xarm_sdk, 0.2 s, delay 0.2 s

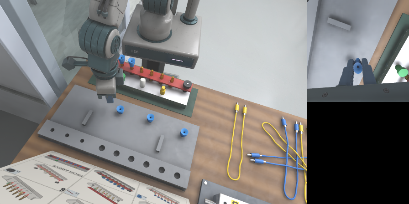R 504 -68 72, 0 0 -100, -96 -29 0, 15. Camera 812 80 588, -53 -2 -85, -18 98 9
arm.set_servo_cartesian([503.8, -67.8, 72.4, -179.7, -0.1, -73.1])
arm.set_gripper_position(118)

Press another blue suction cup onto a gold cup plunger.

arm.set_servo_cartesian([427.0, -30.4, 110.2, -180.2, 0.2, -73.0])
arm.set_gripper_position(71)
